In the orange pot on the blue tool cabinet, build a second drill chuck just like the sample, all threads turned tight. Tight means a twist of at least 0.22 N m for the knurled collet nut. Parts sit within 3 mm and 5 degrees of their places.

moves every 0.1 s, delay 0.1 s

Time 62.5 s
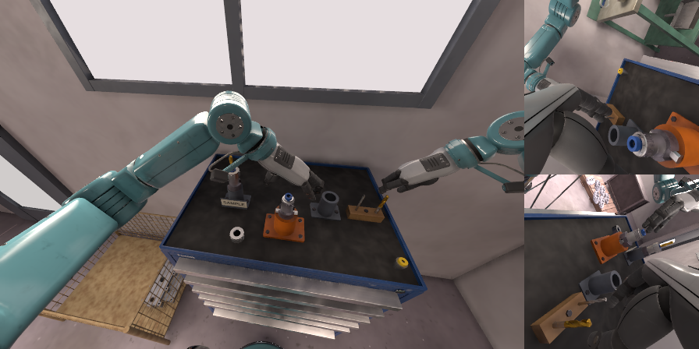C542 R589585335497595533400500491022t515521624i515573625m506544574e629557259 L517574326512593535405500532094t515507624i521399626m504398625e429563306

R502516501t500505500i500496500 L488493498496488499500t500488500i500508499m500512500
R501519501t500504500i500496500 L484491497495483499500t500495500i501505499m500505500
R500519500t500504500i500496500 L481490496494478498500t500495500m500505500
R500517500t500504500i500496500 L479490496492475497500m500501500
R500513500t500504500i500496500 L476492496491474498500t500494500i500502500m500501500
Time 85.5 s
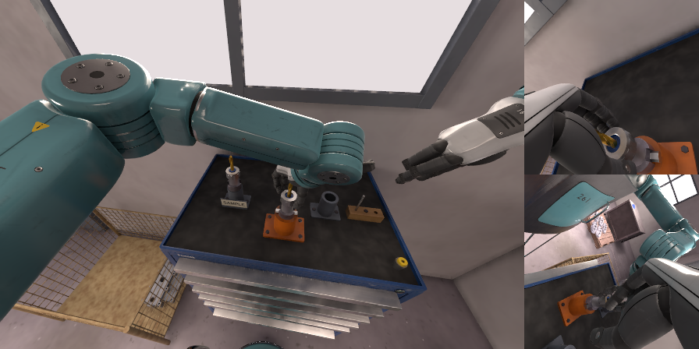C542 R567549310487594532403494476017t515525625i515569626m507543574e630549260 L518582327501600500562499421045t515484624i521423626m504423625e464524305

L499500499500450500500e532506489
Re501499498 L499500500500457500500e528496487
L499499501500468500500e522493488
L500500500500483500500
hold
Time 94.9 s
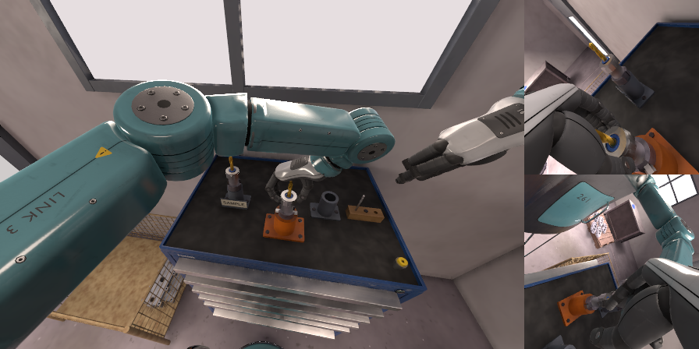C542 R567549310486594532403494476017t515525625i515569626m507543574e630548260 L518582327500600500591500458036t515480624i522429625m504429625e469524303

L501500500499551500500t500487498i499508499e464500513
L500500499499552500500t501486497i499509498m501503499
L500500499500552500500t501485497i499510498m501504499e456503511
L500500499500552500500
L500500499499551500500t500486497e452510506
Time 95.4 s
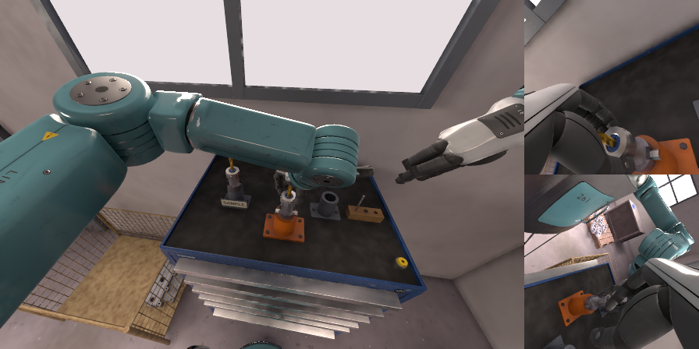C542 R567549310486594532403494476017t515525625i515569626m507543574e630548260 L518582327500600500518500402036t516479624i521429626m504429625e448524309

L500500499499551500500
L500500499499552500500e455508499
Re500500499 L499500499500552500500
L499500499500549499500
L500500500499546500500
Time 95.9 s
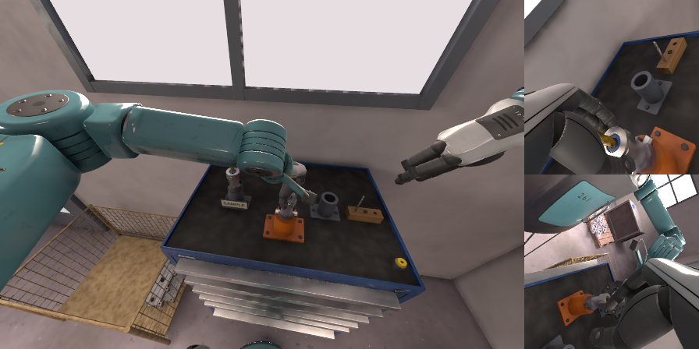C542 R567550310486594532403494476017t515525625i515569626m507543574e630549260 L518583327499600501430500429036t516479624i521429626m504429625e426530309

L500500500499545500500
L499500499499544500500
L499500500499543500500e508515503
L499500500499544500500
L499500500500546500500e526514505
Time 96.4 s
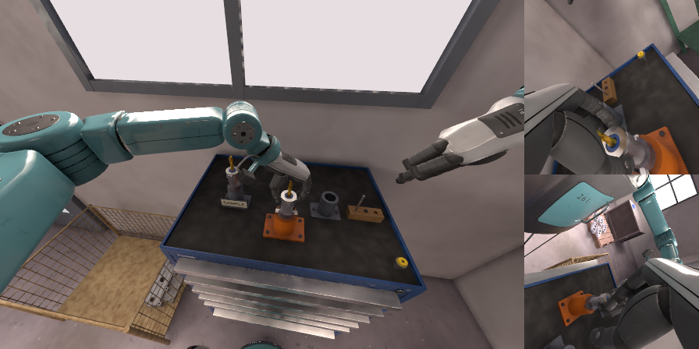C542 R567549310486594532403494476017t515525625i515569626m507543574e630549260 L518582326499600500400499503036t516479624i521429626m504429625e427538309

L500500500500549500500
L500500500500551500500
L500500500501552500500
L500500500501551501500e556490495
L500500500501546501500e555484492
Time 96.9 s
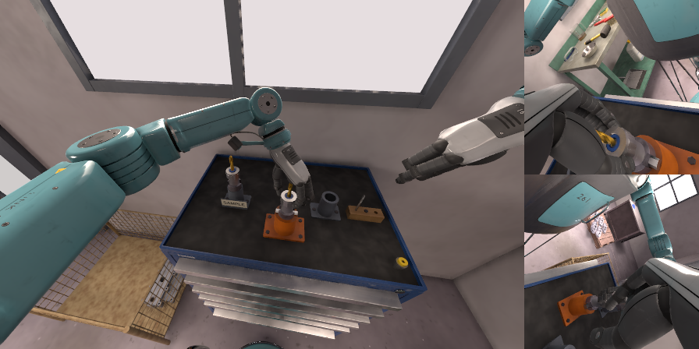C542 R567550310487594532403494476017t515525625i515569626m507543574e630549260 L517583326500600500442500581036t516479624i521429626m504429625e451541310

L500500500501538501500
L500500500501522500500
L500499500501508501500
hold
hold
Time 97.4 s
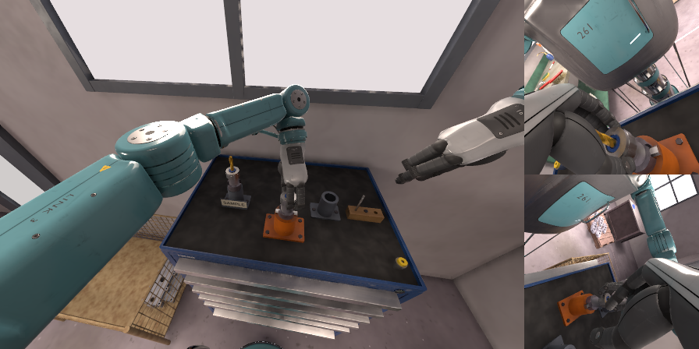C542 R567550310486594532403494476017t515525625i515569626m507543574e630549260 L517583326500600500484501599036t516480624i521430626m504429625e464538307

L500500500501496500500t499489498i499507498m500503499
L500500500501492500500t500496500i500503500m500501500
L500500500500485500500t500501500i500499500m500499500
L501500500500477500500t501501500i500499500m500499500e472500507
L500500500500464500500t501501500i500498500m500498500
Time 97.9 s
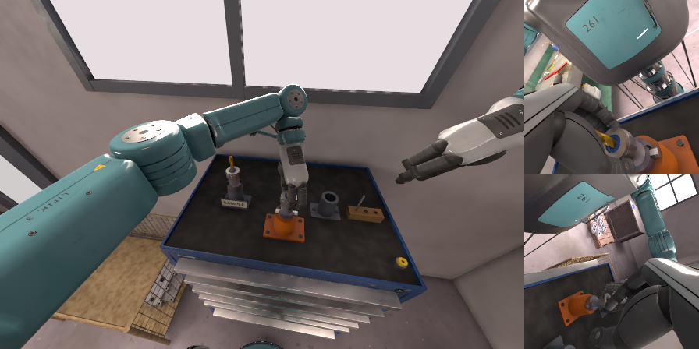C542 R567550310486594532403494476017t515525625i515569626m507543574e630549260 L517583326500600500467500594038t515482624i522428626m504428625e456539309

L499500500500454500500t501502500i500498500m500497500
L500500500500449500500t501503500i500497500m500496500e443497501
L501500500500448500500t501502500
L501499500500448499500i500497500m500498500
L501500500500450499500t500499500m500499500e468470493
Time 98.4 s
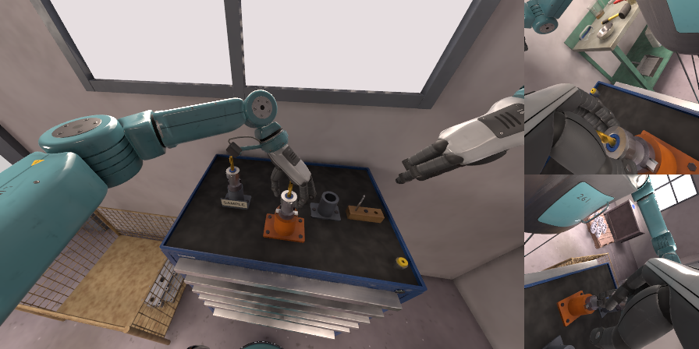C542 R567550310486594532403494476017t515525625i515569626m507543574e630549260 L518583326498600500407498536045t516484624i522425626m504424625e430535310

L500500500500455499500t499499500m500499500
L500499500500460499500
L501499500500462499500e502465492
L501500500500462499500e507476495
L501500500499462500500e507498501
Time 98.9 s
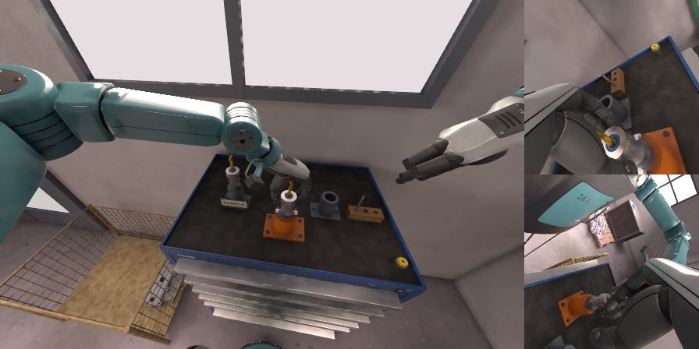C542 R567550310486594532403494476017t515525625i515569626m507543574e630549260 L518583326499600500409499459045t515483624i522423626m504423625e426517306

L501500501499460500500e513512506
L500500502500454500500
L501499501501449499500
L501500500501447500500e544493500
L501500501500447500500
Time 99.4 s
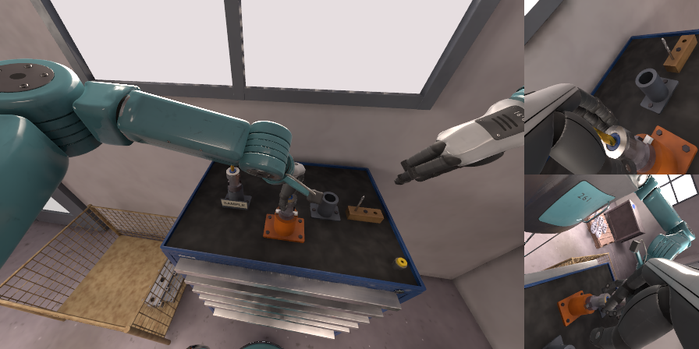C542 R567550310487594532403494476017t515525625i515569626m507543574e630549260 L518583327500600499469499405045t515483624i522423626m504423625e441519308

L500500502500448500500
L500500501500448500500e543519499
L499500500500447501500
L499501499499447501500
L499500500500448501500e537511490
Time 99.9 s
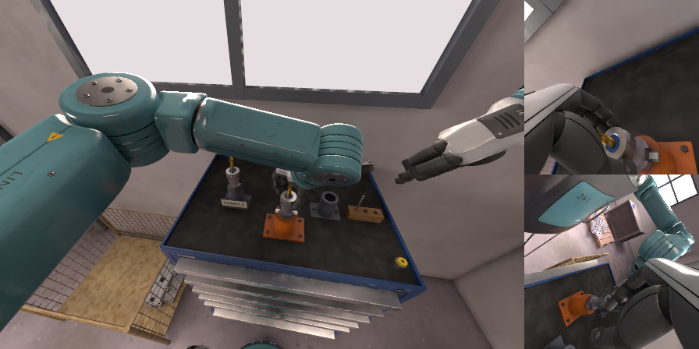C542 R567550310487594532403494476017t515525625i515569626m507543574e630549260 L518583327501600499562499422045t515483624i522423626m504423625e463526306

L499501500500451501500e533501487
Re500499500 L499500500501457500500e529494486
L500499500501467500500e521494489
L500500500500483500500
hold
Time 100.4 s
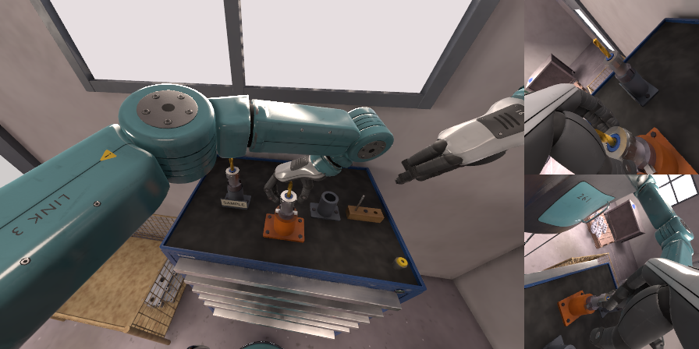C542 R567550310486594532403494476017t515525625i515569626m507543574e630549260 L517583327500600500599500487045t515483624i522423626m504423625e476526300

hold
hold
Lt500495500i500506500m500505500
hold
Lt500495500i500506500m500505500
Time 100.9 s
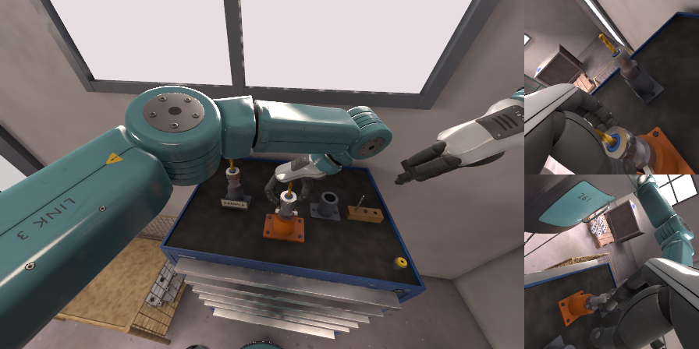C542 R567550310486594532403494476017t515525625i515569626m507543574e630549260 L517583327500600500599500487039t515481624i522427626m504427625e476526301

Lt500501500i500502500m500505500
Lm500502500
Lt500495499i499505499
L501500500t501488498i499508498m500502499
hold
L500500500500505500500
L500500500500519500500m500503499e488498506
L500500500500534500500e479498510
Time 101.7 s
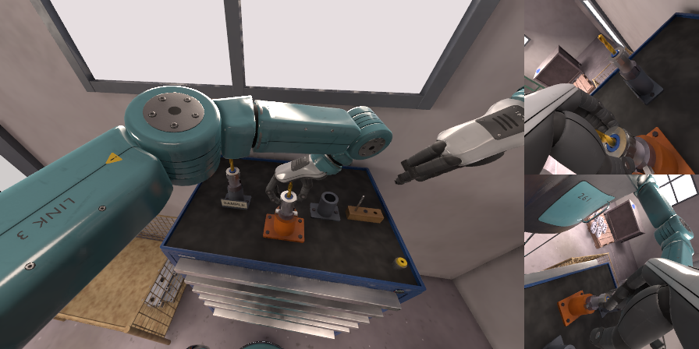C542 R567550310486594532403494476017t515525625i515569626m507543574e630549260 L517583327500600500598500481037t516480624i521429625m504429625e474525301

L501500500500544500500
L501500500500549500500t500489498i500509498e467493511
L501500500500552500500t500487498m501504499e462502514
L501500499500552500500i500510498
L500500499499551500500e456503510
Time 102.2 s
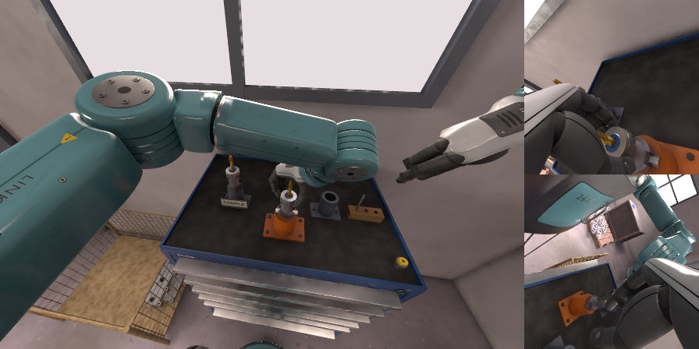C542 R567549310486594532403494476017t515525625i515569626m507543574e630549260 L518583327500600500549500413036t516480624i521429625m504429625e456524307

L500500499499551500500
L501500499499552500500
L500500499500552500500
L500501499500552500500
L500501499500551500500
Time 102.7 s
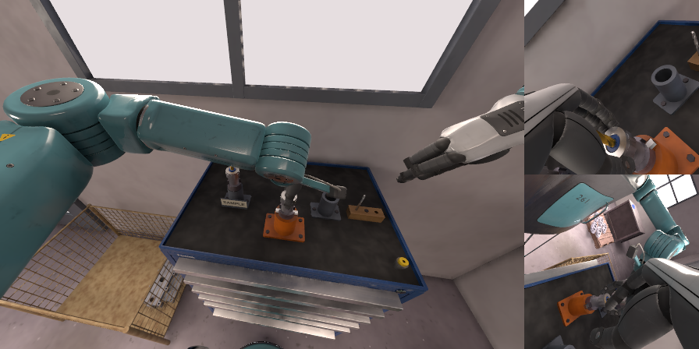C542 R567549309486594532403494476017t515525625i515569626m507543574e630548260 L518582327499600500456500410036t516479624i522429625m504429625e432527309

L500500499499548500500
L499500499499546500500
L499501499500545500500
L500500499500544500500
L499500500500544500500e511513503
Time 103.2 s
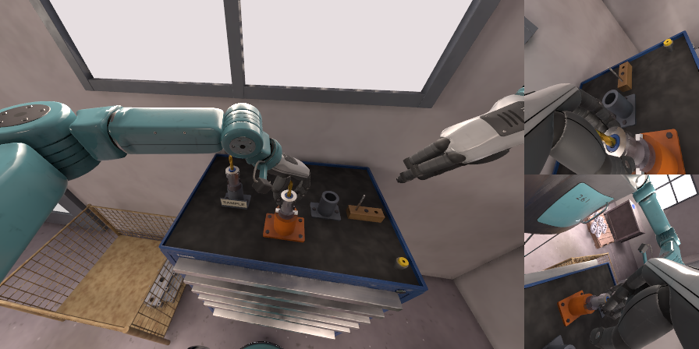C542 R567549309486594532403494476017t515525625i515569626m507543574e630548260 L518582326499600500403499476036t516479624i522429625m504429625e424535309

L499501500500545500500
L499501500500547500500
L499500500500550500500t499487497i499509498
L499500500500552500500e547503502
L500501500500552500500
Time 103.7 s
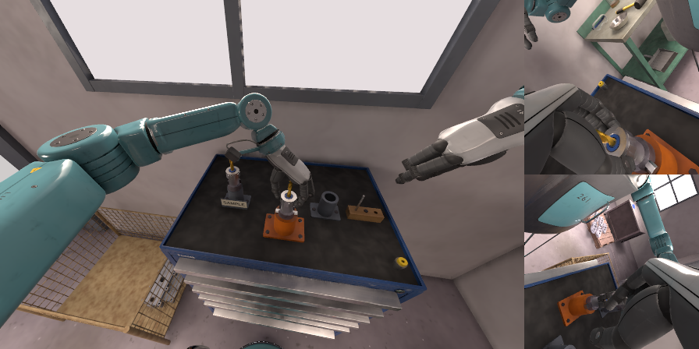C542 R567550310487594532403494476017t515525625i515569626m507543574e630549260 L517583326500600500419500559036t515479624i521429626m504429625e441542311

L500501500501550500500e557489495
L500500500501544500500
L500500500501533501500
L500500500501517501500
hold
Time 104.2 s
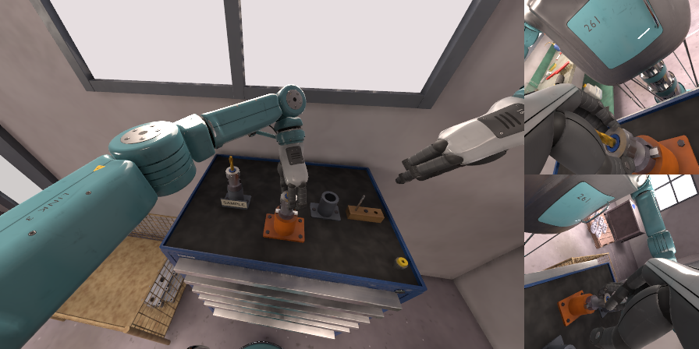C542 R567550310487594532403494476017t515525625i515569626m507543574e630549260 L517583326500600500482501598036t515480624i521430625m504429625e464539307

hold
hold
L500500500501496500500t500492499i500505499m500502499
L500500500501492500500t500499500i500501500m500501500
L500500500500485500500t500501500i500499500m500499500e481498505
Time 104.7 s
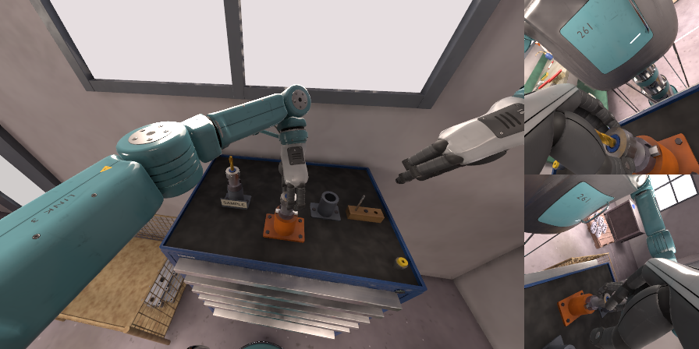C542 R567550310486594532403494476017t515525625i515569626m507543574e630549260 L517583326500600500480500598037t515481624i521429625m504429625e461539308

L500500501500477501500t500501500i500498500m500498500
L500500501501464501500t500501500i500498500m500498500
L500501500501453500500t500502500i500497500m500497500
L499500500500448499500t500503500i500497500m500497500e443497503
L500500500500448499500t500502500i500497500m500497500
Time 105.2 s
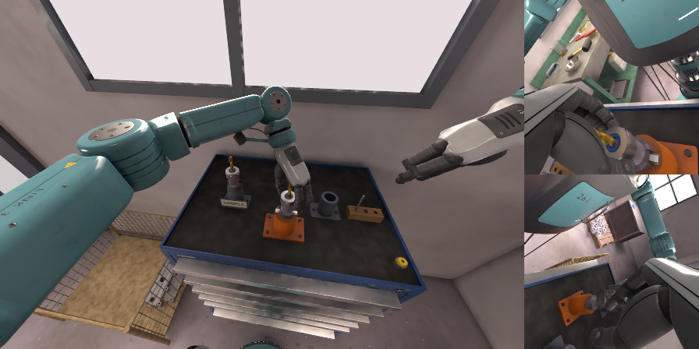C542 R567550310486594532403494476017t515525625i515569626m507543574e630549260 L517583326499600501427498568042t515483624i521426626m504426625e439538311

L501499500500448499500t501500500m500498500
L501500500500450499500t500499500e469470493
L500499500500455499500
L500499500500460499500e492460491
L501500500500462499500
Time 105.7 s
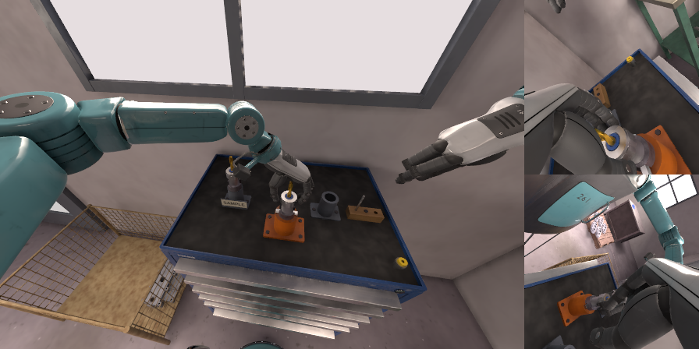C542 R567550310486594532403494476017t515525625i515569626m507543574e630549260 L518583326499600500401499485045t515484624i521424626m504424625e425523307

L501500500499462499500e508480496
L501500500499462499500e506503502
L501500501500460500500e512510505
L500500502500454500500
L501499501500449500500
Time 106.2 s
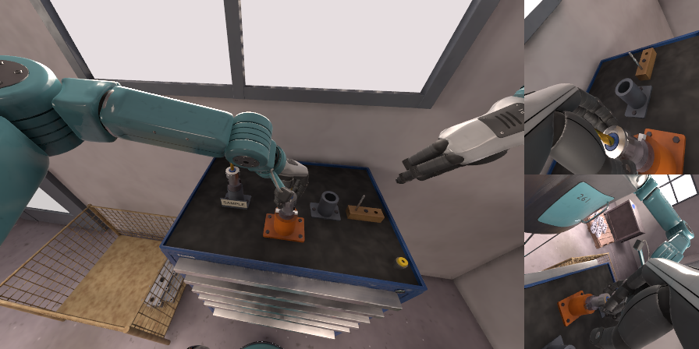C542 R567549309486594532403494476017t515525625i515569626m507543574e630548260 L518583326499600499436499423045t515483624i521424626m504424625e432519307

L501499501501448500500
L500500501501447500500
L500500501500447500500
L500500501500447500500e543521500
L500500500500447500500
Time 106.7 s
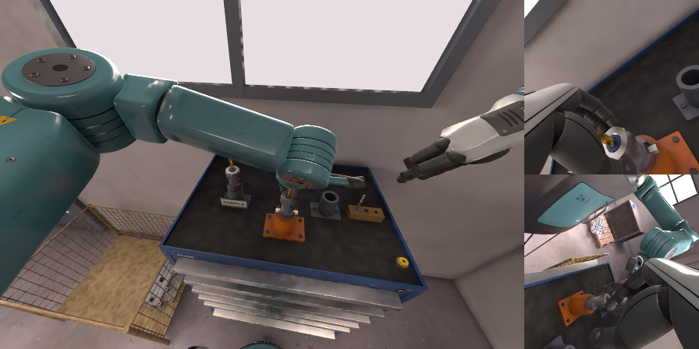C542 R567549309486594532403494476017t515525625i515569626m507543574e630548260 L518582327501600500527500404045t515483624i521424626m504424625e455521307

L499501499499448500500
L499501499499448501500e539512490
L499501500500450501500e535501487
L500500500501457501500e529493486
L500499500501468500500e521493489
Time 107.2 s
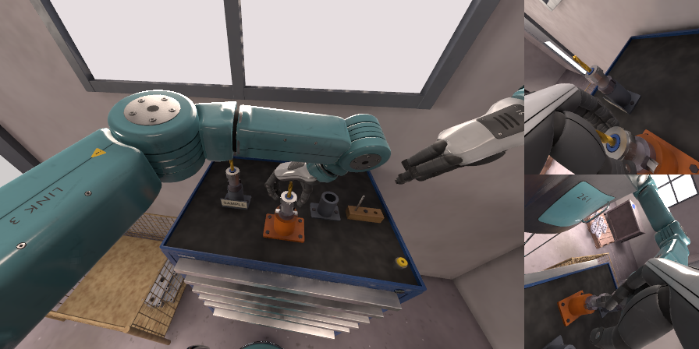C542 R567550310487594532403494476017t515525625i515569626m507543574e630549260 L517583327500600499594500466045t515483624i521424626m504424625e474526302

L500499501500483499500
hold
L500501500500500500500
hold
Lt500495500i500505500m500505500
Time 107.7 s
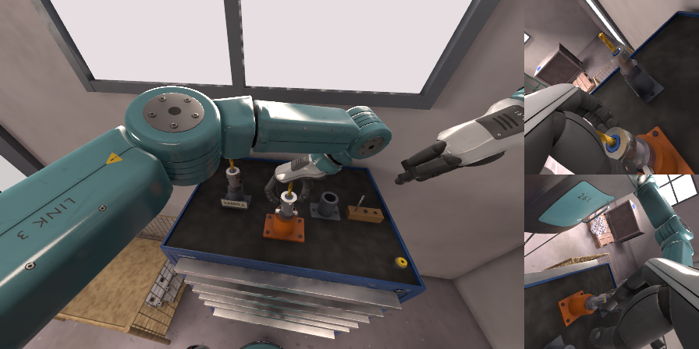C542 R567550310486594532403494476017t515525625i515569626m507543574e630549260 L518583327501600500599499488045t515483624i521424626m504424625e476526301

Li500506500
Lt500495500m500505500
Lt500501500i500501500m500505500
Lt500497499i500503499m500501499
Lt501492499i499506499m500502499
Lt501486497i499508498m500503498
Lt501486497i499509498m500504499
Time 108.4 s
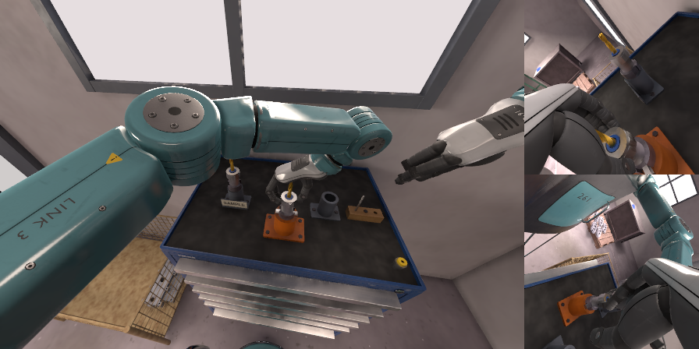C542 R567550310486594532403494476017t515525625i515569626m507543574e630549260 L518584327501600500599499488036t515480624i521429625m504428625e476526301

L500500500500506500500
L500500500500519500500i500509498e489497505
L500500500500533500500t501487498m500504499e480498510
L500500500500544500500
L500500500500550500500e466494512
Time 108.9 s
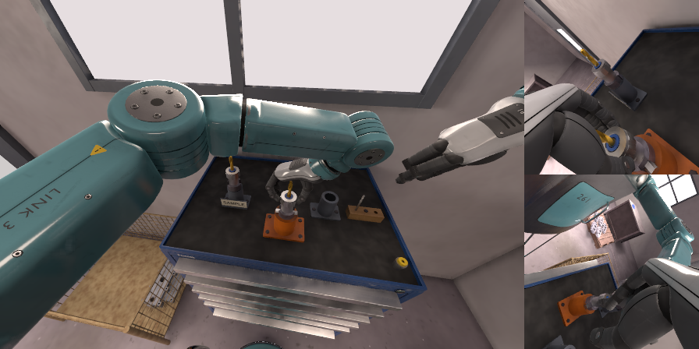C542 R567550310486594532403494476017t515525625i515569626m507543574e630549260 L518583327501600500584499446036t515479624i521429625m504429625e468524304

L500500500500552500500e462501513
L501500500500552500500e459505513
L500500499500551500500
L500500499499551500500e454507507
L500500499499552500500
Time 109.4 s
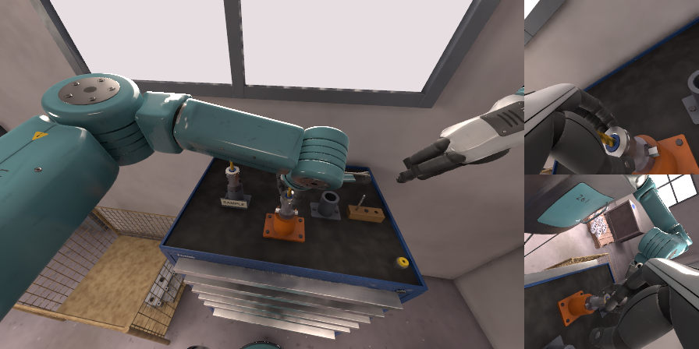C542 R567549310486594532403494476017t515525625i515569626m507543574e630549260 L518583327500600499503499400036t516479624i521429625m504429625e446525309

L500500499500552500500
L500500499500552500500
L500500499500551500500t499487497e465508497
L500500499499548500500
L499500499499546500500
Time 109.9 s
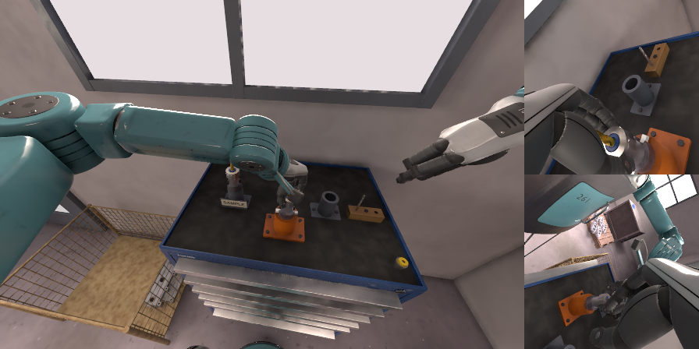C542 R567549309486594532403494476017t515525625i515569626m507543574e630548260 L518582326499600500421499439035t515479624i521429625m504429625e426529309

L499500500499544500500
L499500500500543500500
L499500500500544500500e511514503
L500500500500545500500
L500500500501547500500
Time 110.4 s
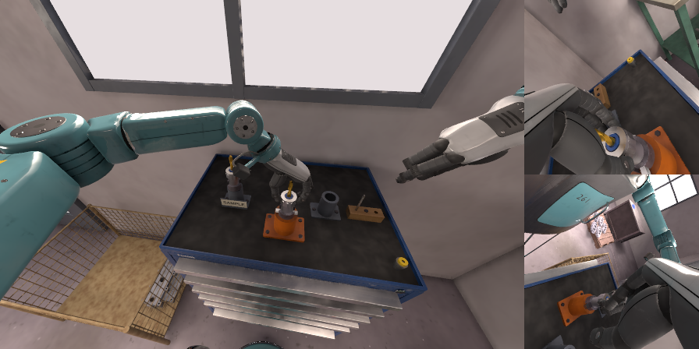C542 R567550310486594532403494476017t515525625i515569626m507543574e630549260 L518583327499600500401499516035t515479624i522429625m504428625e428538310

L499500500500550500500
L499500500500552500500e549504503
L500500500500552500500
L500500500501550500500e557488495
L500500500501544500500
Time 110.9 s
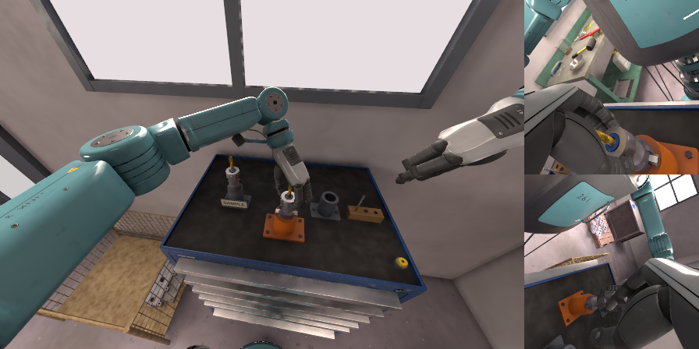C542 R567550310487594532403494476017t515525625i515569626m507543574e630549260 L517583326500600500454501589036t515479624i521429625m504429625e453540310

L500500500501533500500
L500500500501517501500
L500500500501506501500
hold
hold
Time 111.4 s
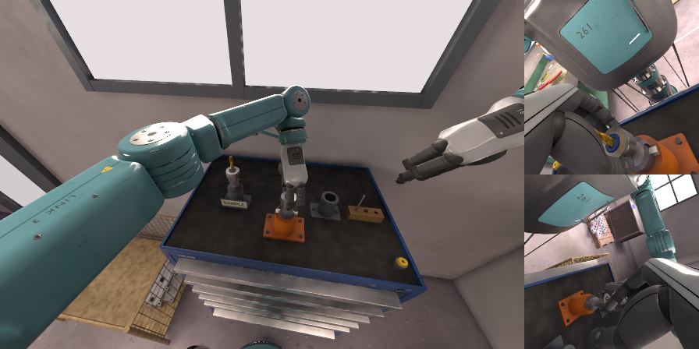C542 R567550310486594532403494476017t515525625i515569626m507543574e630549260 L517583326501600499484501599036t515479624i521429625m504429625e464539307

L500500500501496501500t499492499i500505499m500502499
L500500500501492501500t500499500i500501500m500501500
L500500500500485500500t500501500i500499500m500499500e480498505
L500500500500477500500t501501500i500498500m500498500
L500500500500464500500t501501500i500498500m500498500
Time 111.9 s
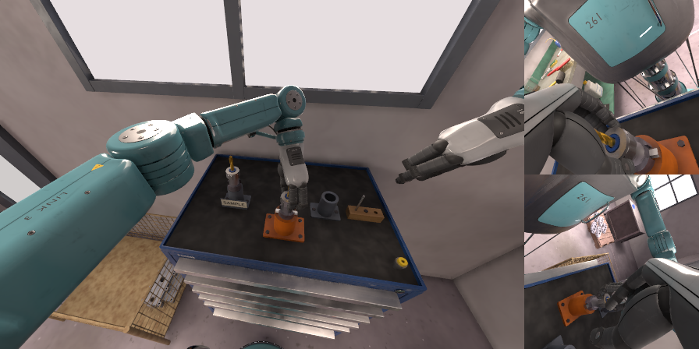C542 R567550310486594532403494476017t515525625i515569626m507543574e630549260 L517583327499600500463499593039t514482624i522428625m504428625e456538309

L500500500500453500500t501502500i500497500m500497500
L500500500500448499500t500503500e444496503
L500500500500448499500t500502500i500498500m500498500
L500500500500449499500t500501500i499498500m500498500
L501500500500450499500t500499500e469470493
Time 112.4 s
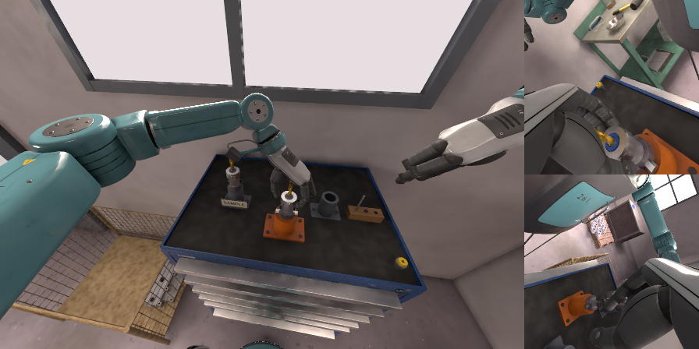C542 R567550310486594532403494476017t515525625i515569626m507543574e630549260 L518584327499600500404499527045t515484624i522424625m504424625e429535310

L501499500500455499500
L501499500500460499500
L501500500500462499500e503464492
L500500500499462500500e507476495
L500500500499462500500e507499501
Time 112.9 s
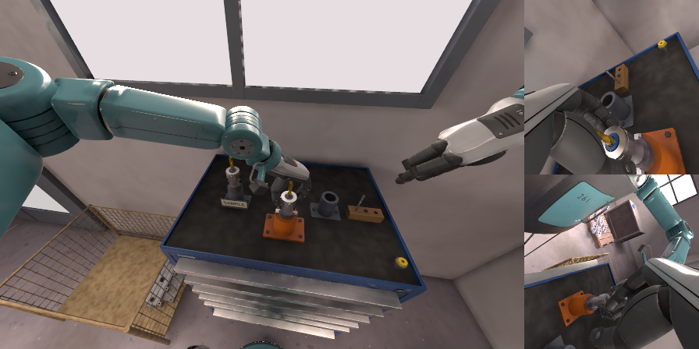C542 R567550310486594532403494476017t515525625i515569626m507543574e630549260 L518583326499600500412499453045t515483624i521423625m504423625e426517306

L501500501500460500500e513513506
L501499502500454499500
L501499501500449499500
L501500500500447500500e543492500
L501500501501447501500
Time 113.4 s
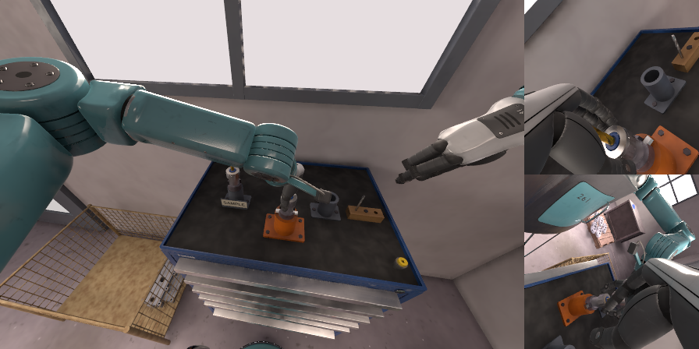C542 R567550310486594532403494476017t515525625i515569626m507543574e630549260 L518583327500600499479499402045t515483624i521423625m504423625e440519308

L500500502501447501500
L500500501500447500500e544520499
L500500500500448500500
L499501499499448500500
L499500500500448500500
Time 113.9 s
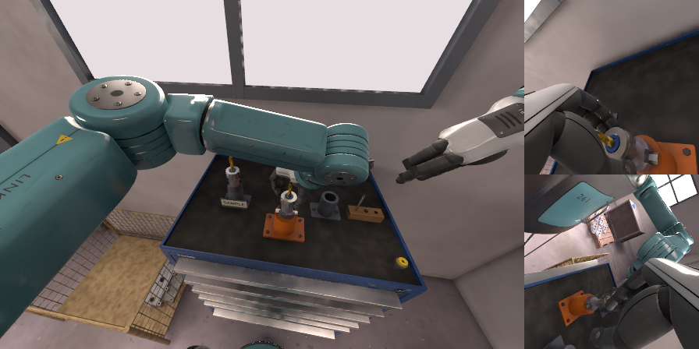C542 R567549310487594532403494476017t515525625i515569626m507543574e630549260 L518583327501600500569499428045t515483624i521423625m504423625e463526306

L499501499500450501500e534501487
L499500500500457501500e531491486
L500499501501467500500e521493489
L500500500501483500500
L500500500
